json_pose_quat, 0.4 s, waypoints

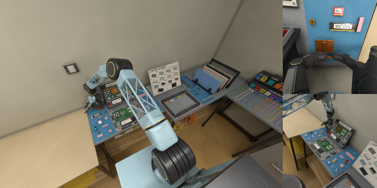R 826 273 31, 0 5 -100, -4 100 5, 13, tips 0 -19 158, 30 123 159, 0 17 160, -30 122 159. Base. Camera 12 168 935, 62 -30 -72, -44 -90 0
{"arm": {"position": [0.826, 0.273, 0.031], "rotation": [0.002, 0.019, -1.000, -0.024], "gripper": 0.013, "thumb": [0.000, -0.019, 0.158], "index": [0.030, 0.123, 0.159], "middle": [0.000, 0.017, 0.160], "ring": [-0.030, 0.122, 0.159]}, "base": [0.000, 0.000, 0.000]}

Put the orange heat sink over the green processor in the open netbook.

{"arm": {"position": [0.825, 0.270, 0.030], "gripper": 0.014, "thumb": [0.000, -0.020, 0.158], "index": [0.030, 0.124, 0.158], "middle": [0.000, 0.018, 0.161], "ring": [-0.030, 0.124, 0.157]}}
